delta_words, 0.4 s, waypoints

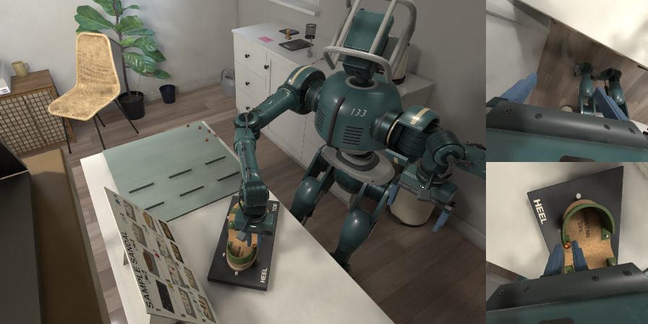R 18 795 584, -1 100 0, -98 -1 19, 19. L 429 624 545, 0 100 0, -66 0 75, 110. Base. Camera 876, -1 63 77, 100 2 0

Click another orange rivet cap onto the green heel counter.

R left 3 up 51 away 11 tipaway 0 L right 0 tipaway 0 B500500500
